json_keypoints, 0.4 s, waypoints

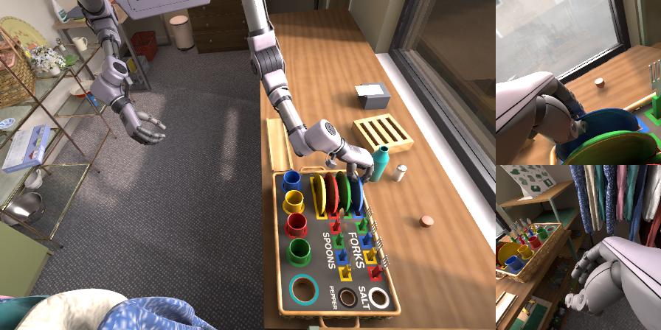R 177 -156 273, 9 72 -69, 96 -25 -14, 26, tips 15 26 125, 22 67 125, 5 67 125, -13 68 122, -33 68 109. L 538 418 143, 23 10 -97, -33 -93 -17, 0, tips 15 -39 124, 21 -54 125, 5 -54 125, -12 -43 56, -28 -40 50. Base. Camera 913 -26 851, -63 14 -77, 32 94 -9
{"right": {"points": [165.7, -241.8, 355.7, 154.6, -149.8, 276.2, 198.8, -161.4, 269.9], "thumb": [15.2, 26.0, 124.5], "index": [22.3, 67.4, 125.3], "middle": [5.0, 66.9, 125.4], "ring": [-12.6, 67.8, 121.8], "little": [-32.5, 68.3, 109.5]}, "left": {"points": [510.3, 405.8, 259.6, 534.4, 408.6, 141.6, 541.1, 427.2, 145.1], "thumb": [14.6, -39.1, 123.6], "index": [21.0, -53.8, 125.4], "middle": [5.0, -53.7, 124.8], "ring": [-11.8, -42.6, 55.7], "little": [-27.7, -40.0, 50.4]}, "base": [0.0, 0.0, 0.000]}

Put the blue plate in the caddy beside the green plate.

{"right": {"points": [165.7, -242.0, 355.8, 154.7, -150.0, 276.3, 198.6, -161.5, 270.0], "thumb": [15.3, 25.6, 124.5], "index": [22.3, 67.2, 125.6], "middle": [5.0, 67.2, 125.4], "ring": [-13.0, 67.7, 121.8], "little": [-32.4, 68.4, 109.4]}, "left": {"points": [510.4, 406.0, 258.7, 533.3, 405.7, 140.2, 542.2, 430.3, 144.8], "thumb": [14.5, -34.4, 123.7], "index": [21.6, -58.5, 125.8], "middle": [5.0, -58.4, 124.8], "ring": [-11.6, -42.7, 55.7], "little": [-27.4, -39.7, 50.6]}, "base": [-0.1, -0.2, 0.000]}
